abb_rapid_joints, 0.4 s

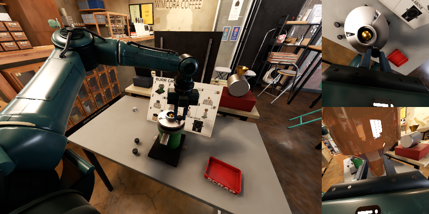R joints 89 69 -105 78 13 59 71, 552 -301 277, 41 91 1, 91 -41 0, 42. L joints 119 33 -116 96 114 -79 79, 472 152 224, -1 0 -100, 41 -91 -1, 24. Torso joints 346. Base. Head 29 35. Camera 106 42 532, 72 39 -57, 48 -88 0
T_ROB_R: MoveAbsJ [88.7,69.2,-104.5,77.6,13.3,59.3,71.4], vmax, fine, tool0;
T_ROB_R: g_MoveTo 41.7;
T_ROB_L: MoveAbsJ [118.8,33.1,-116.4,96.0,113.7,-79.3,78.9], vmax, fine, tool0;
T_ROB_L: g_MoveTo 23.8;
Set_torso [346.0];
Set_base [0.0,0.0,0.0];
Set_head [28.7,34.7];

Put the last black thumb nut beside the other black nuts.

T_ROB_R: MoveAbsJ [88.7,69.2,-104.5,77.7,13.3,59.2,71.5], vmax, fine, tool0;
T_ROB_R: g_MoveTo 31.8;
T_ROB_L: MoveAbsJ [123.8,31.0,-122.7,95.8,118.0,-75.4,126.9], vmax, fine, tool0;
T_ROB_L: g_MoveTo 14.7;
Set_torso [345.2];
Set_base [0.0,0.1,0.0];
Set_head [28.6,34.7];
